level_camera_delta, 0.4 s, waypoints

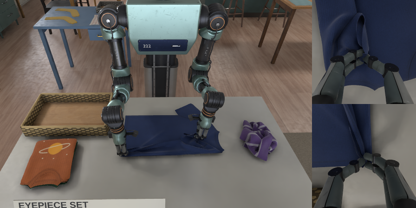R -145 844 635, 10 99 1, 1 0 -100, 0, tips 0 -6 142, 12 7 145, -12 8 145. L 211 843 729, -16 99 0, -1 0 100, 0, tips 0 5 142, 12 -5 144, -12 -6 144. Base. Camera 872, 0 66 75, 100 0 0

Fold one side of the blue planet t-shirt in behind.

R500497498499500500500t500521486i500483491m500482491 L500482489495500501500t500478487i500518490m500518490 B500500500
